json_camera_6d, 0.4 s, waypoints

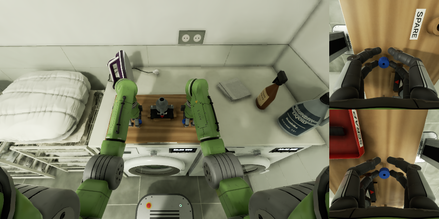R 130 62 784, 0 58 81, 1 81 -58, 12, tips 18 -14 146, 18 14 145, -18 20 146, -18 -20 147. L -156 64 781, 0 58 81, 0 -81 58, 13, tips 18 16 145, 18 -14 145, -18 -20 147, -18 19 147. Base. Head 0 54. Camera 742, 0 -58 -81
{"right": {"position": [0.130, 0.062, 0.784], "rotation": [1.000, -0.005, 0.006, 0.007, 0.813, -0.583], "gripper": 0.012, "thumb": [0.018, -0.014, 0.146], "index": [0.018, 0.014, 0.145], "middle": [-0.018, 0.020, 0.146], "ring": [-0.018, -0.020, 0.147]}, "left": {"position": [-0.156, 0.064, 0.781], "rotation": [-1.000, -0.004, -0.001, 0.003, -0.812, 0.584], "gripper": 0.013, "thumb": [0.018, 0.016, 0.145], "index": [0.018, -0.014, 0.145], "middle": [-0.018, -0.020, 0.147], "ring": [-0.018, 0.019, 0.147]}, "base": [0.000, 0.000, 0.000], "head": [-0.001, 0.950]}

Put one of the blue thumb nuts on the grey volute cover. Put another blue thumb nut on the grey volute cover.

{"right": {"position": [0.117, 0.001, 0.727], "rotation": [1.000, -0.004, 0.006, 0.007, 0.813, -0.582], "gripper": 0.012, "thumb": [0.018, -0.015, 0.146], "index": [0.018, 0.015, 0.145], "middle": [-0.018, 0.016, 0.145], "ring": [-0.018, -0.016, 0.145]}, "left": {"position": [-0.144, 0.004, 0.725], "rotation": [-1.000, 0.004, -0.006, -0.006, -0.817, 0.577], "gripper": 0.013, "thumb": [0.018, 0.015, 0.146], "index": [0.018, -0.014, 0.146], "middle": [-0.018, -0.015, 0.145], "ring": [-0.018, 0.015, 0.145]}, "base": [0.000, 0.000, 0.000], "head": [-0.001, 0.950]}
